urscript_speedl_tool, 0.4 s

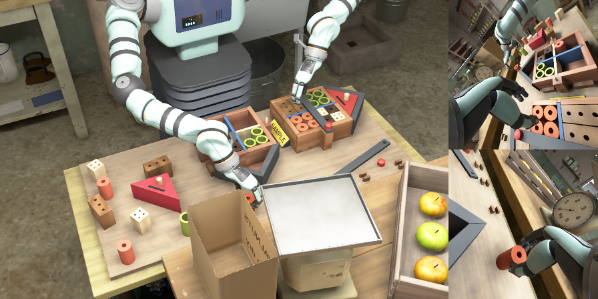R 20 1029 881, 0 100 0, 79 0 -61, 33, tips 13 15 105, 20 61 105, 6 61 105. L 186 928 1182, -1 100 0, 48 0 88, 39, tips 13 -13 105, 20 -65 105, 5 -65 105. Base. Camera 1107, -3 69 72, 100 4 0

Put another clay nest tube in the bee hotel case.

speedl(in_tool([0.000, 0.000, 0.000, 0.00, 0.00, 0.00]), a=5) # right
rq_move(202) # right
set_thumb([0.002, 0.009, -0.002]) # right
set_index([0.001, -0.003, -0.002]) # right
set_middle([0.000, -0.003, -0.002]) # right
speedl(in_tool([0.000, 0.000, 0.000, 0.00, 0.00, 0.00]), a=5) # left
rq_move(131) # left
set_thumb([0.000, 0.000, 0.000]) # left
set_index([0.000, 0.000, 0.000]) # left
set_middle([0.000, 0.000, 0.000]) # left
set_base([0.000, 0.000, 0.000])
